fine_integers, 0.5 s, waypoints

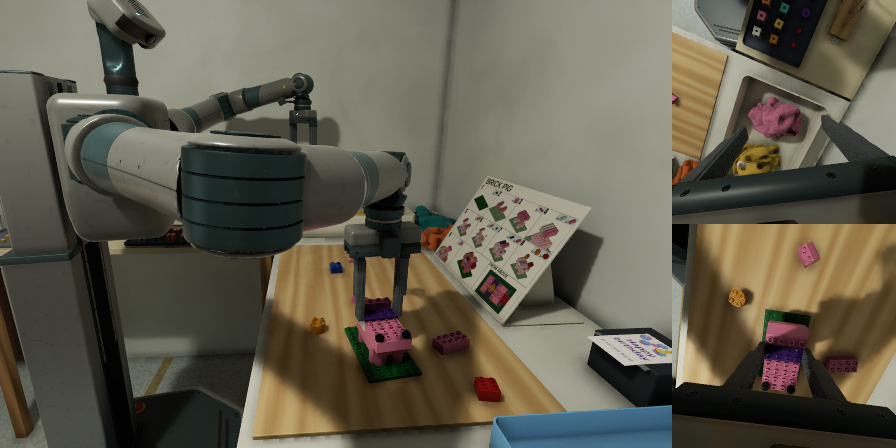R 523 -370 84, 0 0 -100, 100 -4 0, 63. L 539 480 291, 0 0 -100, -35 94 0, 128. Base. Camera 278 -931 429, 26 92 -28, 96 -27 2
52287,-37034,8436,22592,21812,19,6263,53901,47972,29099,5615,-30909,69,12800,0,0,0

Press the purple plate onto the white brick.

52267,-37072,8426,22618,21823,-27,7263,53925,47925,29104,5618,-30906,82,12800,0,-4,-4
